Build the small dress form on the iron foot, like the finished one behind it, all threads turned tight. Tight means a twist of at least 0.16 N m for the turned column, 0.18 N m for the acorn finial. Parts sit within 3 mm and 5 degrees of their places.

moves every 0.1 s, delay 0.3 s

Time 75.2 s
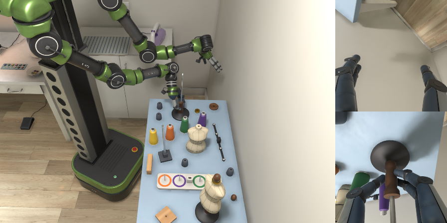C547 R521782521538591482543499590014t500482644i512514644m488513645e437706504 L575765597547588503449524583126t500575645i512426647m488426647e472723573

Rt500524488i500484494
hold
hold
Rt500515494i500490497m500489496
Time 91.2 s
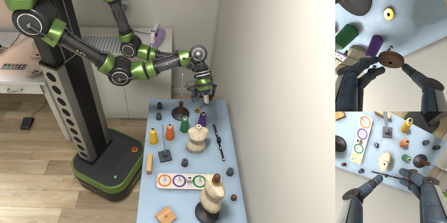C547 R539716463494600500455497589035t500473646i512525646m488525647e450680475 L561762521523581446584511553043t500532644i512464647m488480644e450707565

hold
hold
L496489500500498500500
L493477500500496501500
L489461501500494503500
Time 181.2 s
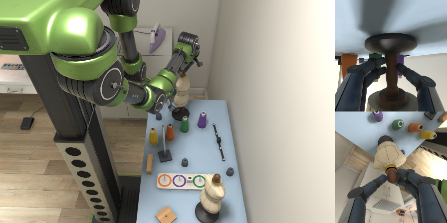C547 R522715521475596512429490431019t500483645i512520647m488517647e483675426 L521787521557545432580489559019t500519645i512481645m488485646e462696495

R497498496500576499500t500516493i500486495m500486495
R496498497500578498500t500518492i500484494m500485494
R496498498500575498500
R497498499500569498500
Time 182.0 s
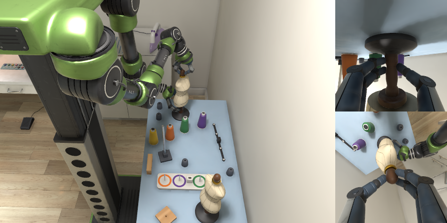C547 R521716520506596527420489559015t500483644i512517646m488515646e476671435 L521787521557545432580489559019t500519645i512481645m488485646e462696495

Rt500498500i500502500m500502500
R498498499t500498500i500503500m500503500
Rt500497500i500504500m500504500
hold
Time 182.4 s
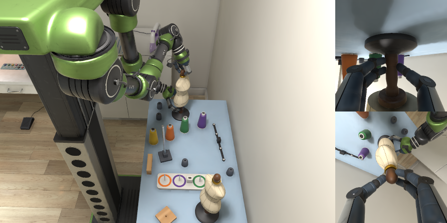C547 R521715520513596525435490575018t500481644i512518646m488516646e476669437 L521787521557545432580489559019t500519645i512481645m488485646e462696495

hold
Rt500499500i500502500m500503500
Rt500498501m500503500
hold
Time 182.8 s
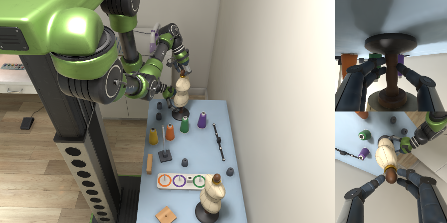C547 R521715520513596524435490575026t500478645i512522646m488520646e476668437 L521787521557545432580489559019t500519645i512481645m488485646e462696495

hold
R500499499500477500500t500499500
R501500499500453500500m500501500
R502500499500434500500
R503500498500426500500
R503499499500423499500
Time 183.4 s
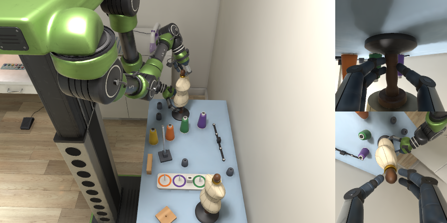C547 R521715520512596525432490573030t500476645i512524646m488523646e476669437 L521787521557545432580489559019t500519645i512481645m488485646e462696495

R503499500500422499500t500504500i500496500m500496500
R502499501501425499500t500505500i500495500m500490500
R503498501502431499500m500496500
R502498501502448499500t500505500i500495500m500495500
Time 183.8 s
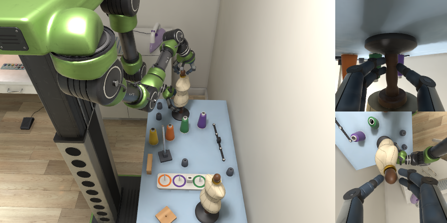C547 R521715520491596526401488508031t500475645i512524646m488524646e478676428 L521787521557545432580489559019t500519645i512481645m488485646e462696495

R501498500502466499500t500505500i500495500m500497500
R500499499501486499500t500501500i500498500m500499500
R500499499501502500500t500508496i500493497m500493497
R499499497500523500500t500515493i500487494m500487495
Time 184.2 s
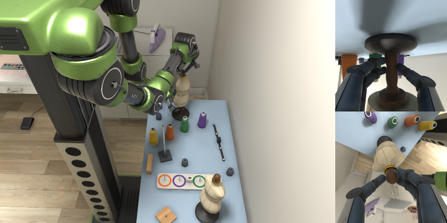C547 R522715521475596512425489434020t500481645i512519647m488518647e484675426 L521787521557545432580489559019t500519645i512481645m488485646e462696496

R498499496500543500500t500516493i500485494m500486495
R497498496500560500500t500516492i500485494m500485494
R497498496500571499500t500517492m500485494
R496498497500576499500 Lt500474487i500520492
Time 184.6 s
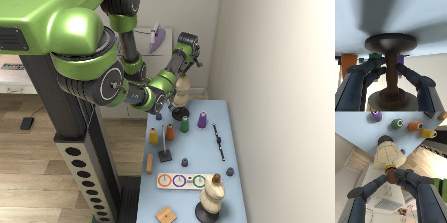C547 R522716520475596514423489437016t500484644i512518646m488517646e482676426 L521787521557545432580489559019t500519645i512481645m488485646e462696495

R496498498500578498500
R496497499500575498500
R496497499500569498500
R497497498500553498500
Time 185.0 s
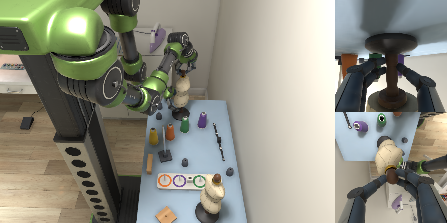C547 R521716520490596526401488505015t500484644i512517646m488516646e477676428 L521787521557545432580489559018t500519645i512481645m488485646e462696495

R497497498500534499500t500513495i500489496m500489496
R499497498500515499500t500504499i500496499m500496499
R499497499500498500500t500499500i500501500m500501500
R499498499499477500500t500498500i500502500m500502500
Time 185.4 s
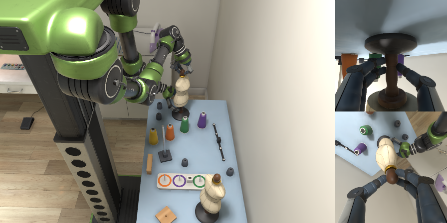C547 R521716520510596526427489568016t500484644i512517646m488516646e476670436 L521787521557545432580489559018t500519645i512481645m488485646e462696495

R500498499499457500500t500498499i500504500m500504500
R501500499500440500500t500498499i500504500m500504500
R502500499500429500500
R503500500500424500500t500499500m500502500
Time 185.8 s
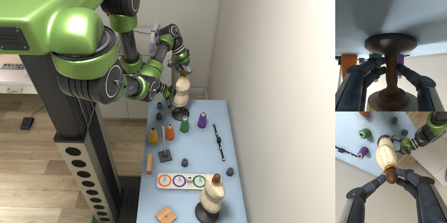C547 R521715520509596526425490565021t500480645i512519646m488517646e476671434 L521787521557545432580489559018t500519645i512481645m488485646e462696495

R503499500500423499500t500501501i500496500m500496500
R503499501501426499500t500497501
R502498501502432499500t500497501i500495500
R502498501502448499500i500495500m500496500
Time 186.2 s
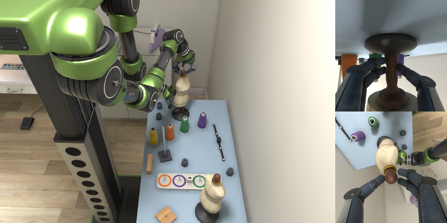C547 R521716520488596525401488497026t500478644i512523646m488521646e479676427 L521787521557545432580489559018t500519645i512481645m488485646e462696496

R501498500502466499500t500501500i500499500m500499500
R500499499501485499500t500509498i500494498m500495498
R500499498500502500500t500516494i500488495m500489495
R499499497500523500500t500519492i500483493m500485494
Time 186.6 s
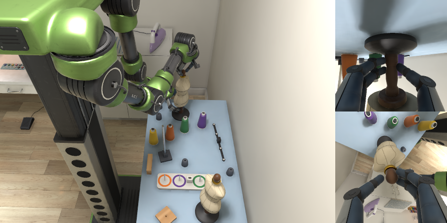C547 R522715521475596513425489434025t500476645i512519647m488517647e484675426 L521787521557545432580489559018t500519645i512481645m488485646e462696496

R498499496500544500500
R497498496500560500500t500516494i500484494m500485495
R497498496500571499500
R497498497500576499500
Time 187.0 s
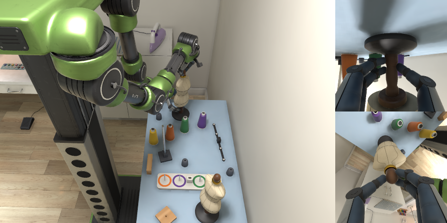C547 R522716521475596512426490433016t500483643i512517646m488515645e483675426 L521787521557545432580489559018t500519645i512481645m488485646e462696496

R497498497500578498500
R497498498500575498500
R497498498500569498500
R497498498500553498500
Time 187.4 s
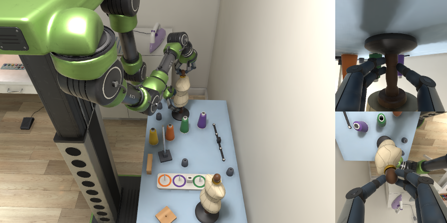C547 R521716520487596525401488495016t500482643i512517646m488514646e478677427 L521787521557545432580489559018t500519645i512481645m488485646e462696495

R497497498500535499500t500512495i500489496m500490496
R498497498500518499500t500504499i500496499m500497499
Rt500499500i500501500m500501500
Rt500498500i500502500m500502500
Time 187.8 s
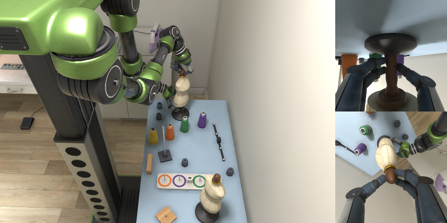C547 R521716520509596526424489564016t500482644i512516646m488514646e476671435 L521787521557545432580489559018t500519645i512481645m488485646e462696495

Rt500497500i500503500m500503500
Ri500503500
Rm500502500
Rt500501500i500502500m500503500
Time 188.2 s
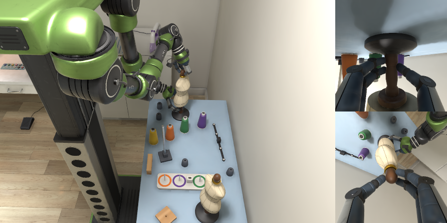C547 R521715520513596525435490575020t500480644i512519646m488516646e476668437 L521787521557545432580489559018t500519645i512481645m488485646e462696495

Rt500499501i500502500m500505500
Rt500498501i500502500m500505500
Rt500497501i500502500
hold
hold
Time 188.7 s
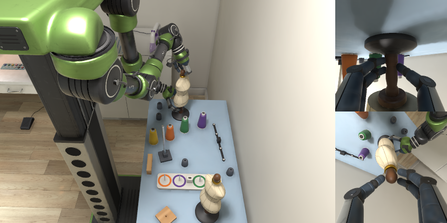C547 R521715520513596524435490575027t500477645i512523647m488522646e476668437 L521787521557545432580489559018t500519645i512481645m488485646e462696495

hold
R500500499500477500500
R501500499500453501500
R502500499500434500500
R503499498500425500500
R503499499500423499500
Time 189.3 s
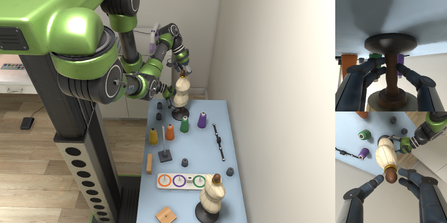C547 R521715520512596525432490573031t500475645i512524647m488523646e476669436 L521787521557545432580489559018t500519645i512481645m488485646e462696495

R503499500500422499500t500504500i500496500m500497500
R502499501501425499500i500495500m500496500
R502498502502431499500t500504500i500495500m500496500
R502498501502448499500t500504500i500495500m500496500
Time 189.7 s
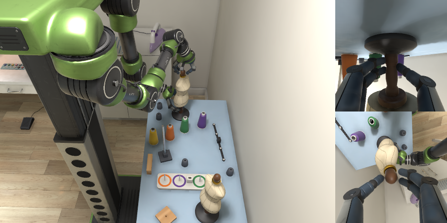C547 R521716520490596526401488508031t500475645i512524647m488524646e478676428 L521787521557545432580489559018t500519645i512481645m488485646e462696495

R501498500502467499500t500504500i500495500m500496500
R500499499501486499500t500504500i500500499m500496500
R500499499501502499500t500502499i500496498m500499499
R499499497500523500500t500509496i500490496m500493497
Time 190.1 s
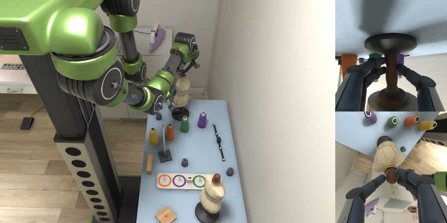C547 R522715521475596512425489434021t500481645i512519647m488519646e484675426 L521787521557545432580489559018t500519645i512481645m488485646e462696496

R498499496500543500500t500513494i500486495m500489496
R497499496500560500500i500487496
R497498496500570499500t500513495i500487496m500489496
R496498497500576499500t500515494i500486496m500488496
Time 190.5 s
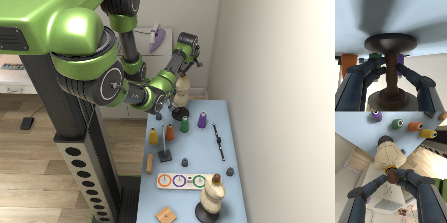C547 R522716520476596514423489437017t500483644i512518646m488518646e482676425 L521787521557545432580489559018t500519645i512481645m488485646e462696495

R496498498500578498500t500517492i500485494m500487495
R496498498500576498500t500518492i500484494m500486495
R496498499500569498500
R497498499500553498500
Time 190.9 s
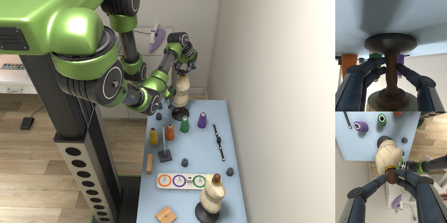C547 R522716520487596525401488495016t500483644i512517646m488517646e478677427 L521787521557545432580489559018t500519645i512481645m488485646e462696495

R497497499500535499500t500514494i500488496m500490496
Rt500505498i500496499m500496499
R498497499500508500500t500499500i500501500m500501500
Rt500498500i500502500m500502500
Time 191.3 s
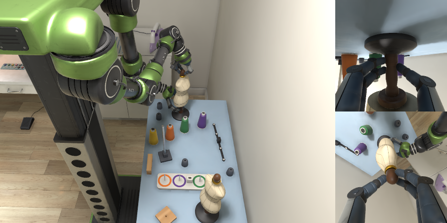C547 R521716520509596527424489564016t500484644i512517646m488516646e476671434 L521787521557545432580489559018t500519645i512481645m488485646e462696496

Rt500498500i500503500m500504500
R498499499t500497500i500504500m500505500
Rm500503500
hold
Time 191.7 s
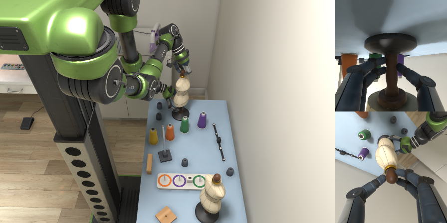C547 R521715520513596525435490575021t500480645i512519647m488518646e476668437 L521787521557545432580489559018t500519645i512481645m488485646e462696495

Rt500499500i500502500m500501500
Rt500498501m500502501
hold
Rt500498500
Rt500499500m500501500
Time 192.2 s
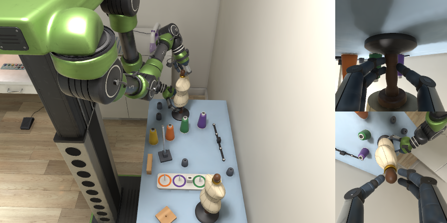C547 R521715520513596525435490575029t500477645i512523647m488522646e476668437 L521787521557545432580489559018t500519645i512481645m488485646e462696495

Rt500499500
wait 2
R500498499500477500500
R501497499500453500500
R502498499499433500500
R503498498500425500500
R503498499500423499500
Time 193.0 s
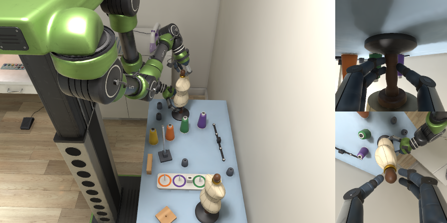C547 R521715520510596526428489569031t500475645i512524647m488524647e476669436 L521787521557545432580489559018t500519645i512481645m488485646e462696495

R503499500501423499500t500504500i500496500m500496500
R503499501501425499500t500505500i500495500m500495500
R503498501501431499500t500505500i500495500m500495500
R502498501501448499500t500505500i500495500m500495500
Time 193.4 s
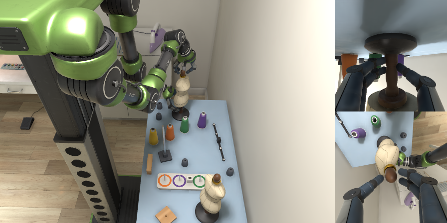C547 R521715520485596523402488487030t500476645i512523647m488523647e479676427 L521787521557545432580489559018t500519645i512481645m488485646e462696496

R501498500502466499500t500503500i500499500m500498500
R500500499501485499500t500509497i500492497m500494498
R500500499501500500500t500515493i500486494m500489495
R499502498500518500500m500488495
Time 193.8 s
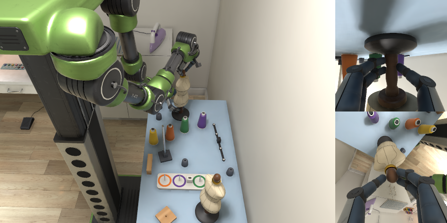C547 R522715521475596512425489434020t500481646i512520647m488518647e483675426 L521787521557545432580489559018t500519645i512481645m488485646e462696496

R498502497500534500500i500486495
R498503496500548499500t500512495m500489496
R497503496500557499500t500515493i500484494m500487495
R497503496500561499500t500518491i500482493m500484494
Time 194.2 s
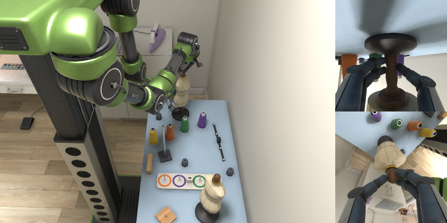C547 R522715521476596514421489439016t500484644i512519646m488517646e483675426 L521787521557545432580489559018t500519645i512481645m488485646e462696496

R496503497500563499500t500521490i500480492m500482493
R496502497500563499500t500522489i500479492
R496502498500563499500m500481493
R495502498500561499500t500523489
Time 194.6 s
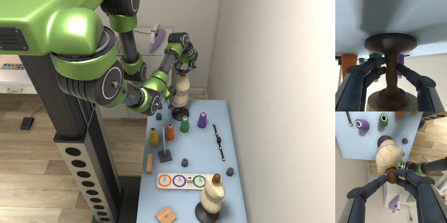C547 R522716520486596524401489488016t500484644i512518646m488516645e479677426 L521787521557545432580489559018t500519645i512481645m488485646e462696496

R495502499499556499500
R496502499499543499500
R497501499499527499500t500517492i500484494m500486494
R498499498499511500500t500506498i500494499m500495499
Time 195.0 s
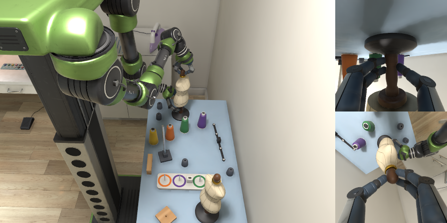C547 R522716520504596528415489551015t500484644i512518646m488516645e476674431 L521787521557545432580489559018t500519645i512481645m488485646e462696496

R498497499499497500500t500499500i500501500m500501500
R499496499499477501500t500499500i500502500m500502500
R500497500500457501500t500498500i500503500m500503500
R501498500500440501500t500498500i500503500m500504500
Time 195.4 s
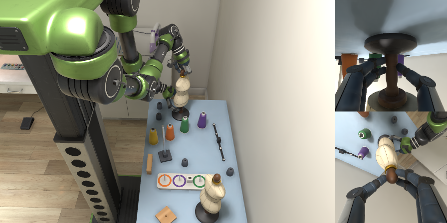C547 R522716520513596525433490573017t500483644i512518646m488516646e476669436 L521787521557545432580489559018t500519645i512481645m488485646e462696496

R502499499500430500500m500503500
R502499499500424499500
R502499500501423499500t500497501i500496500m500497501
R502499501501425499500m500497501
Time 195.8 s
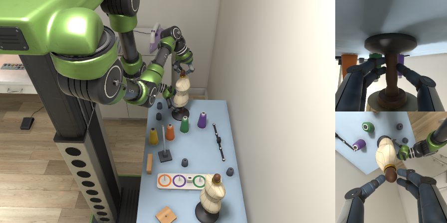C547 R521715520496596527405488528024t500479644i512522646m488520646e477674430 L521787521557545432580489559018t500519645i512481645m488485646e462696495

R503498501502432499500i500496500m500496500
R502498501502448499500i500496500m500496500
R502498500502466499500t500503499i500498499m500498499
R500500499501484499500t500512496i500491497m500492497
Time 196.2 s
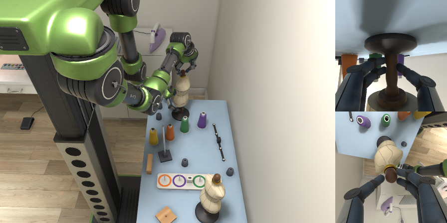C547 R521715520479596518410488458025t500477645i512519646m488518647e480676426 L521787521557545432580489559018t500519645i512481645m488485646e462696496

R500501499500497499500t500521492i500483494m500485494
R499502498500512500500t500524489i500479491m500481492
R499503497500525500500t500521490i500479491m500481492
R499503496500535500500t500521490i500477490m500479491
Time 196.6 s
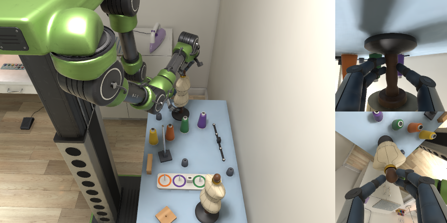C547 R522715521475596511431490428016t500483643i512518646m488515646e484675426 L521787521557545432580489559018t500519645i512481645m488485646e462696496

R499503496500541500500
R498503496500544500500
R498503496499546499500m500480491
R498503496499546499500
